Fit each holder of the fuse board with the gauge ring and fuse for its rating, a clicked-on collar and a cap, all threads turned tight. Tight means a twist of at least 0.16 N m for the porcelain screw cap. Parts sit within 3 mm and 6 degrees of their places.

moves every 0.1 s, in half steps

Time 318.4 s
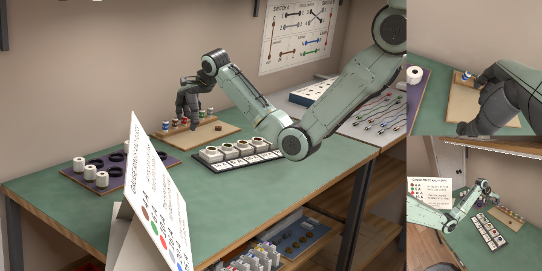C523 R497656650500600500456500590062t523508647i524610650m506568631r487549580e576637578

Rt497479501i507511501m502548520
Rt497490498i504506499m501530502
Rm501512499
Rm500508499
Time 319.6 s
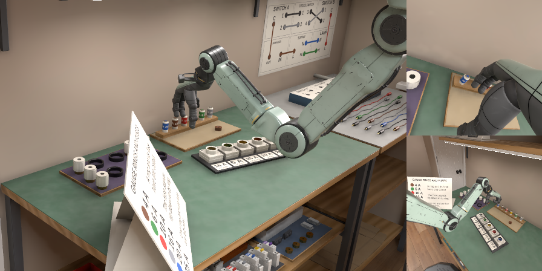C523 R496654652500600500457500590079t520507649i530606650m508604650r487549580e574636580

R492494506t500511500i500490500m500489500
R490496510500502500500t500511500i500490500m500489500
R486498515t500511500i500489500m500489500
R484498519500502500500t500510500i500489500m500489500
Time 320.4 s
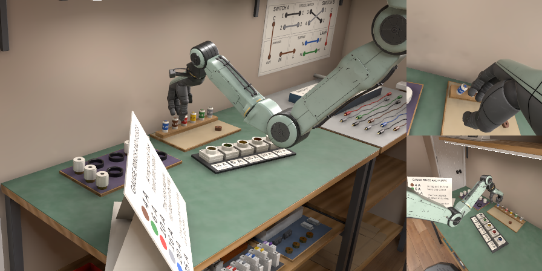C523 R489653658500600500460500591032t520530649i530582650m508581650r487549580e568631584

R483498517500502500500t500499500i500501500m500499500
R484500519t500503499i500498500m500498499r500500499
R484500519501502502500t500501500i500499500m500499500r500499500
R483500517501504502500i501500500
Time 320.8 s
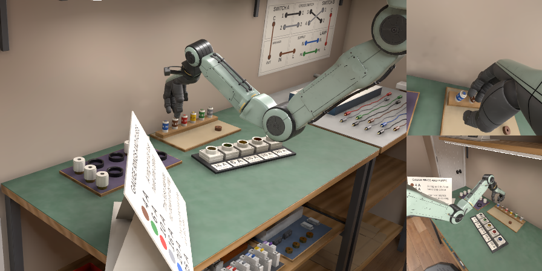C523 R486653663500600500461500592029t520532648i530580650m508579649r487548580e565627587

R485502516t500504500i500499500m500498500r500500498
R483500517500502500500t500501500m500501500r500501500
R483502517500502500500i500499500
R485502516r500500501
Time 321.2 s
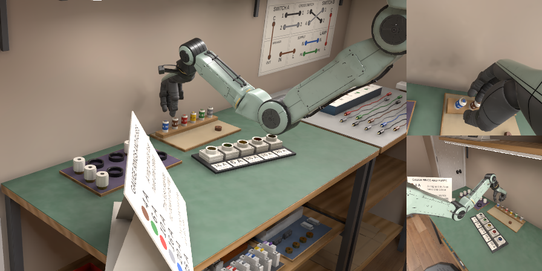C523 R482653666500600499463501593028t520533648i531580650m508580650r487549579e562623590

R489504513
R493502508501502502500
R494502505
R494504505
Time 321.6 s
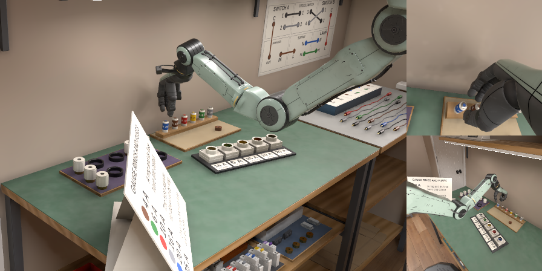C523 R480654668500600500464500593028t520533648i531580650m508580650r487549580e561622591

R495506506
R495506506500502500500
R495506504
R495502504
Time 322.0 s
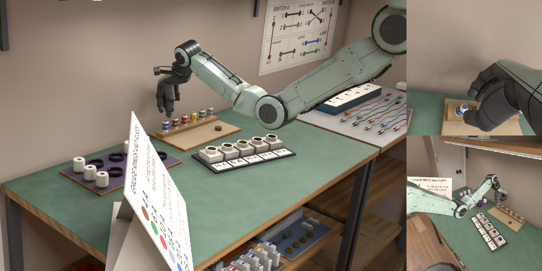C523 R479655669500600500464500593028t520533648i531580650m508580650r487549580e560621592

hold
hold
hold
R500516500
R501532502
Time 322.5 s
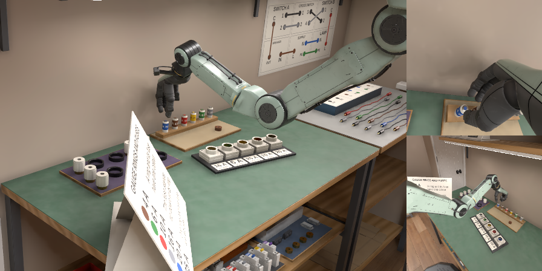C523 R479655670500600500464500593028t520533648i531580650m508580650r487549580e560621592

R501542502
R500542500
R502534499
R502522499
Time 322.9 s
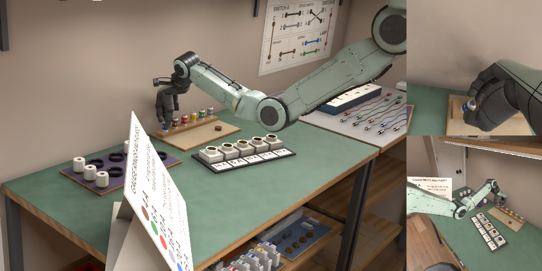C523 R479665670500600500464500593028t520533648i531580650m508580650r487549580e561622591

R500510500
hold
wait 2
Rt500503500i500498500m500497500
Rt500504500i500496500m500495500
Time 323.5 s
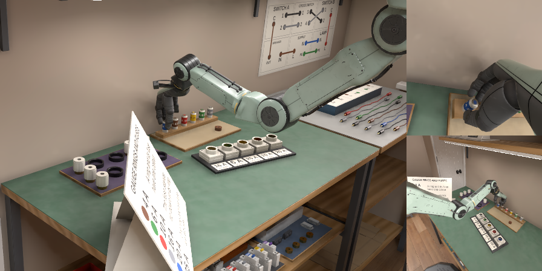C523 R479666670500600500464500593028t520533648i531579650m508580650r487549580e561622591

Rt500504500
Rt500504500i500496500m500495500
Rt500503500i500496500m500495500
Rt500503500i500496500m500495500
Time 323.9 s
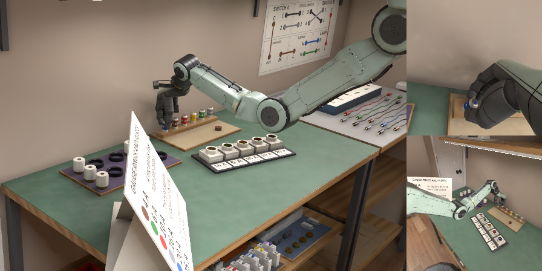C523 R479666670500600500464500593017t520538648i531574650m508573650r487549580e561622591

Rt500504500i500496500m500495500
Rt500499500i500496500m500501500
Rt500501500i499500500m500499500
Rt500506498i499499499m500497498r500500499
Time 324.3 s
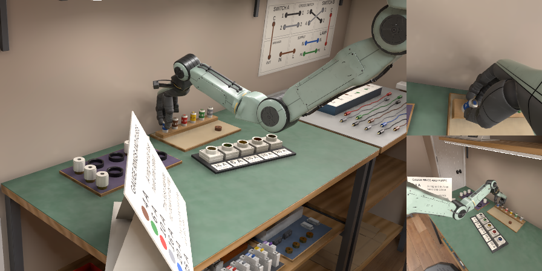C523 R479666670500600500464500593015t520537649i531571650m508572650r487549580e561622591

Rt501511497i499497499m500494498r500500496
Rm500495498
Rr500500496
Rt500508498r500500497
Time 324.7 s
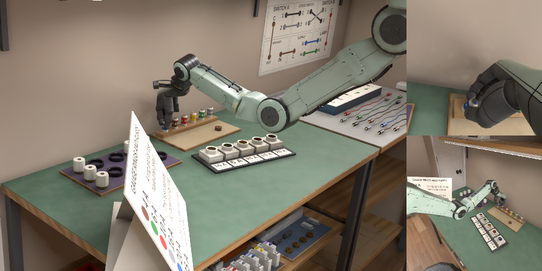C523 R479666670500600500464500593013t520539648i530572650m508571650r487549576e561622591

Rr500500497
Rr500500497
Rr500501497
hold
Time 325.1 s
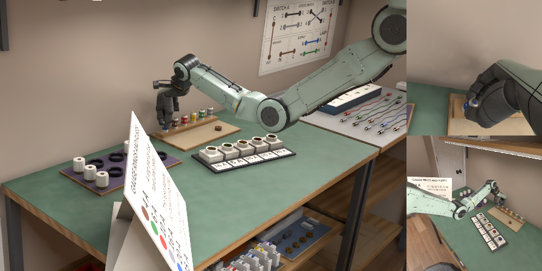C523 R479666670500600500464500593013t520539648i530572650m508571650r487549571e561622591

R500492500r500501497
R500476500
R500466500
R503470500r500502498
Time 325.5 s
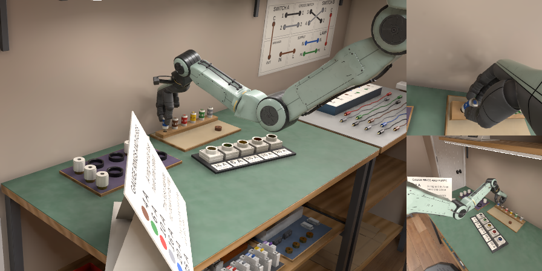C523 R479662670500600500464500593013t520539648i530572650m508571650r487550569e561622591

R519470499
R543460498
R571460495
R592470494t500510497i499495498m500495498
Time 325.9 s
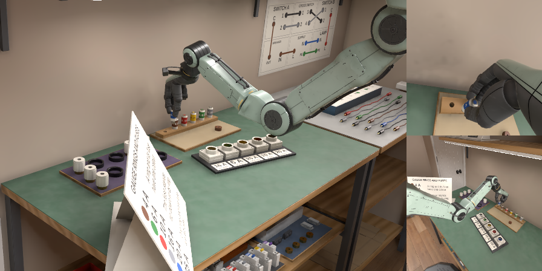C523 R488654669499600500464499593013t520539648i530572650m508571650r487552567e565626590

R604484493t500511497m500494498
R605492495t500512497i499494498
R605498495m499494497
R607500493
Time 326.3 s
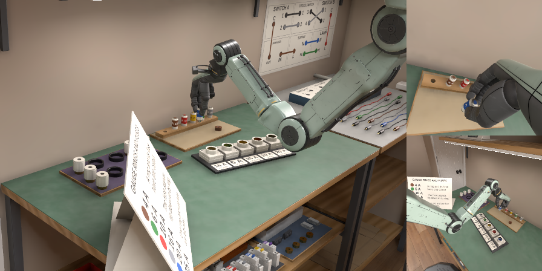C523 R511652668499600500464499593012t520540648i530571650m508571650r487552567e579635587

R608502492
R608502492
R607502493
R607500493
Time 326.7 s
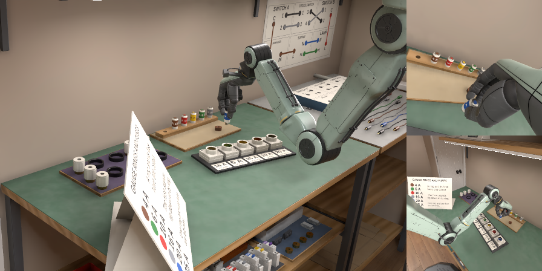C523 R535652666499600500464499593012t519540649i530571650m508571650r487552567e592642582

R607500493
R608502495
R605504495
R602506494
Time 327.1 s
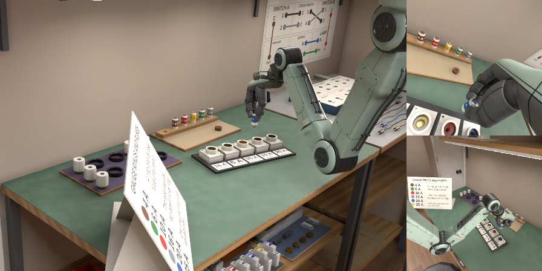C523 R558652665499600500464499593012t519540649i530571650m508571650r487552567e603646576

R585512494
R555520497
R526518498
R507510500t501510497i500496498m500495498
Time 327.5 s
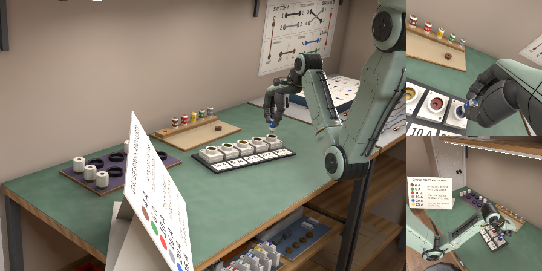C523 R571655664499600500464500593012t519540649i530571650m508571650r487552567e609648571

Rt501508498i500497499m500496499
R500500500
hold
R500506500i499496499
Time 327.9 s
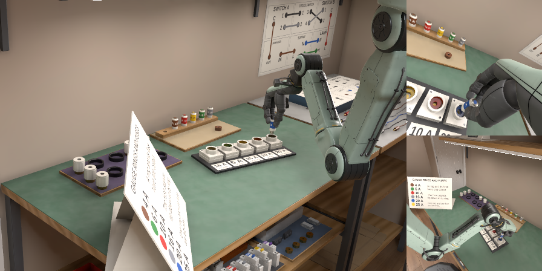C523 R572656664500600500464500593013t520540649i531572650m508571650r487552567e609648571

R501520502
R503528500
R502528499
R499526498
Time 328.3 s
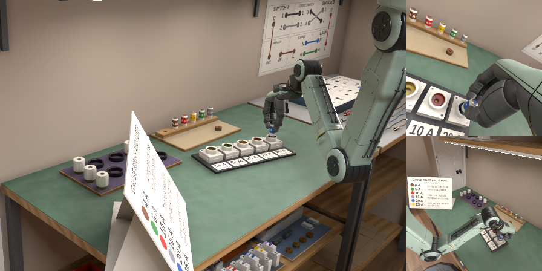C523 R572660664500600500464500593013t520540649i531572650m508571650r487552567e610649569

R499520498
R500514500
hold
hold
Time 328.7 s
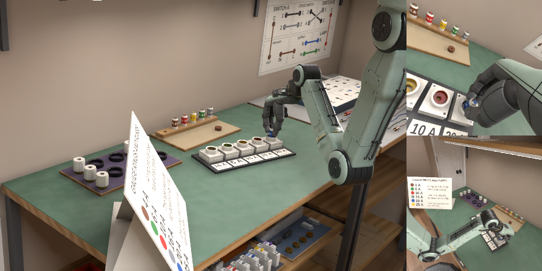C523 R572664664500600500464500593013t520540649i531571650m508571650r487552567e611649567

Rt500506498i499497499m500497498
Rt500502500i500499500m500499500
Rt500499500i500501500m500501500
hold
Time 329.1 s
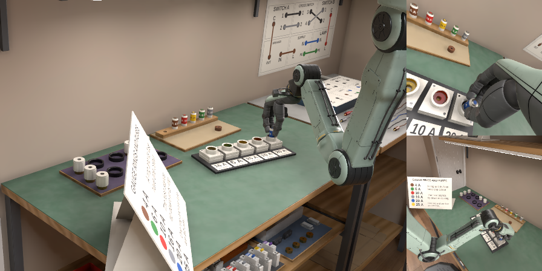C523 R572664664500600500464500593014t520538649i531572650m508572650r487552567e611649567

Rt500499500i500501500m500501500
Ri500501500m500501500
Rt500497500i500503500m500503500
Rt500494500i500507500m500508500r500498504
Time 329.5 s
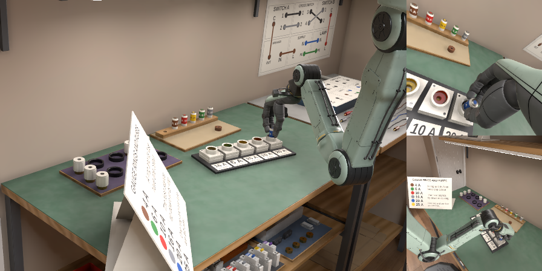C523 R572664664500600500464500593018t519537649i531574650m508574650r487552567e611649567

Rr500497507
Rt500497500m500504500r500497509
Rr500499507
Rr500500505
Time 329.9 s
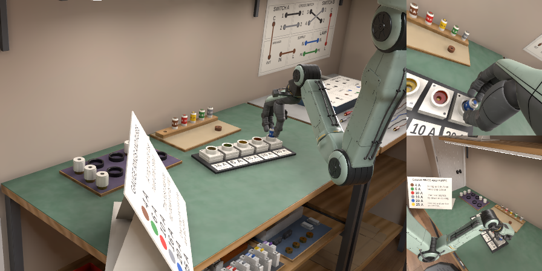C523 R572664664500600500464500593029t519532649i531580650m508580650r487548576e611649567

Rr500500503
hold
R500496500r500500501
R500482500
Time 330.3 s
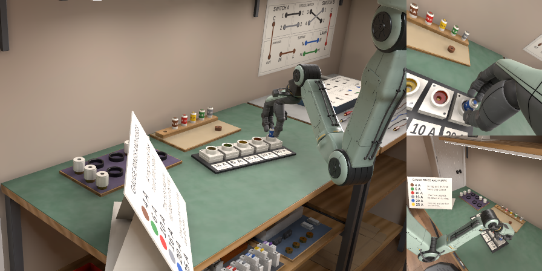C523 R572664664500600500464500593029t519532649i531580650m508580650r487548579e611649567

R500468500
R500468500
R496472501
R473466507
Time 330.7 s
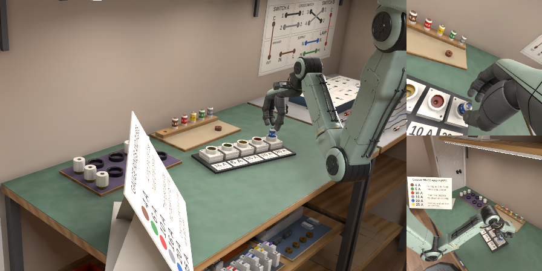C523 R572657664500600500464500593029t519532649i531580650m508580650r487549579e609648570

R449462515500498500500
R423474524499496498500
R405488530
R398496530500498500500
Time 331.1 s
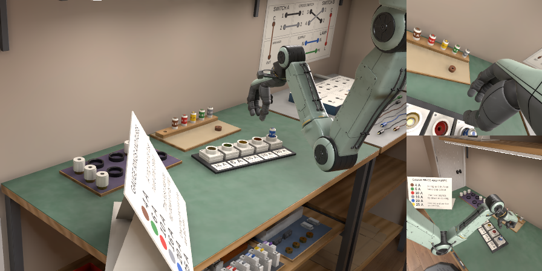C523 R556651669500600499463501593029t519532649i531580650m508580650r487549579e601644581

R398498530501496502500
R398498530501496502500
R399500532501496502500
R399500532
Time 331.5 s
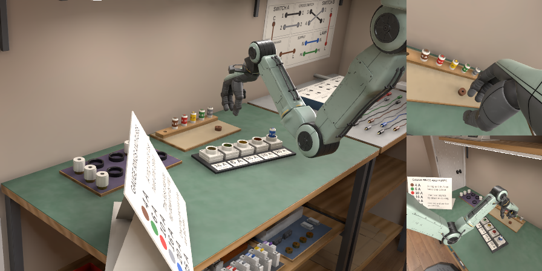C523 R533651676501600499460501592029t519532649i531580650m508580650r487549579e589638589

R398500530503496500500
R398500530
R399502532502496503500
R401504531
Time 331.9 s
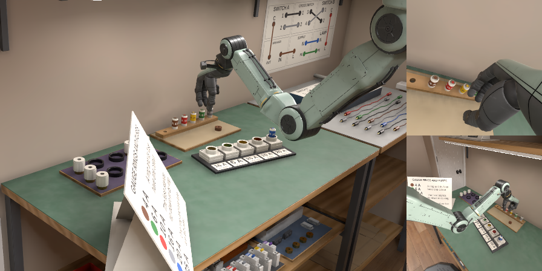C523 R510651683501600499458501591029t519532649i531580650m508580650r487549579e577628597

R409508528501498502500
R434516521501498502500
R462520513
R486514505
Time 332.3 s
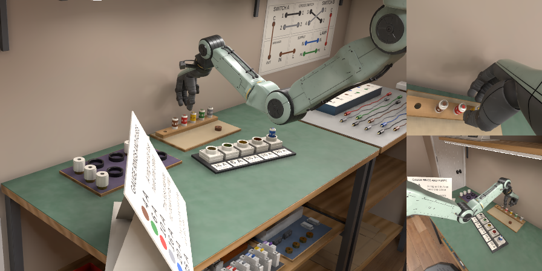C523 R495654687501600499457501590029t519532649i531580650m508580650r487549579e568620602

hold
hold
R500502500
R498504501
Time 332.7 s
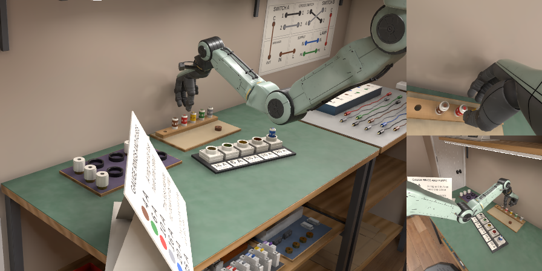C523 R495655688500600500457500590029t519532649i531580650m508580650r487549579e568620601

R498516501
R500530503
R501542502
R500544500
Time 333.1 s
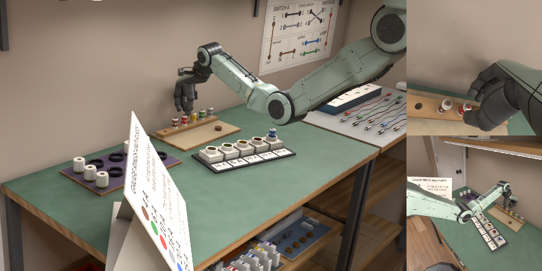C523 R495661688500600500457500590029t519532649i531580650m508580650r487549579e568621601

R500536500
R502524499
R502510499
hold
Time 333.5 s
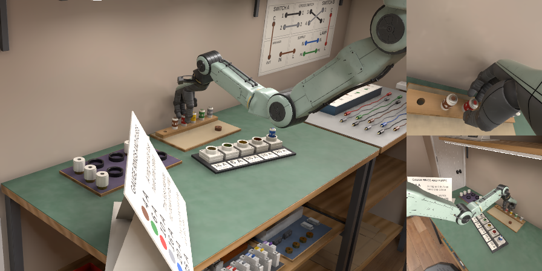C523 R495667688500600500457500590029t519532649i531580650m508580650r487549579e569622600

hold
Rt500504500i500497500m500496500
Rt500506500i500495500m500494500
Ri500495500m500494500
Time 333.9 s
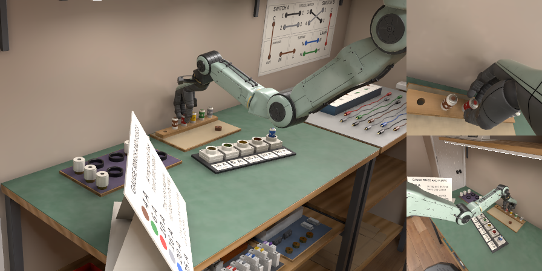C523 R495667688500600500457500590021t519536649i531576650m508576650r487549579e569622600

Rt500505500i500495500m500494500
Rt500505500i500495500m500494500
Rt500505500i500495500m500494500
Rt500500499i500494500m500499499
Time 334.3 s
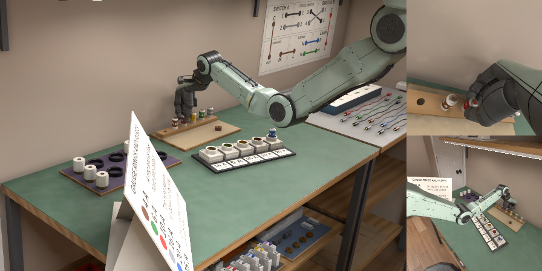C523 R495666688500600500457500590014t520539650i531572650m508571651r487549579e569622600

Rt500506498i499498499m500497498
Rt501511496i499497498m500495497r500500497
Rt501512497r500500496
hold
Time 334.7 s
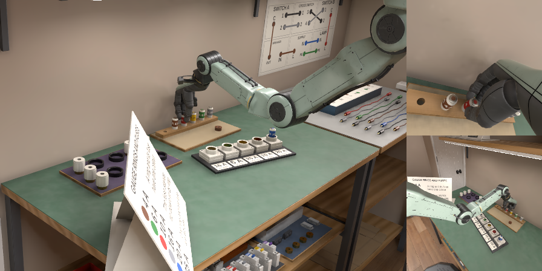C523 R495667688500600500457500590012t520540648i531572650m508571650r487549576e569622600

Ri499496499r500500497
Rt501509498r500500497
Rr500500497
R500490500r500501497
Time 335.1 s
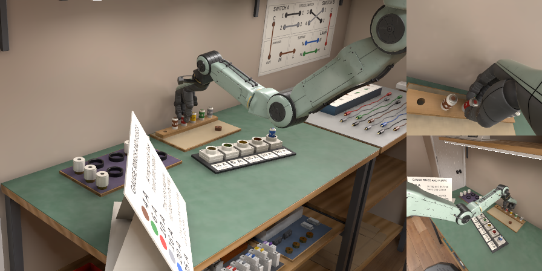C523 R495666688500600500457500590013t520540649i531572650m508571650r487549573e569622600

R500476500r500501497
R500466500
R502468499r500501497
R517468490
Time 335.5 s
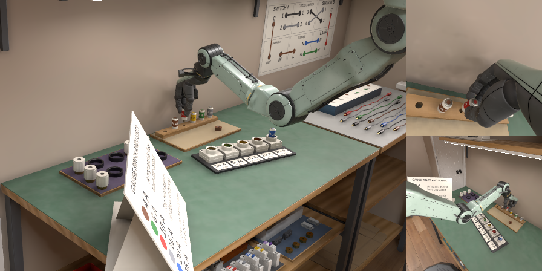C523 R495660688500600500457500590013t520540649i531572650m508571650r487550569e569621600

R543460478
R567460466m500494498r499501499
R585470457t501511497i499495499
R596486452t501513496i499494498m500493497
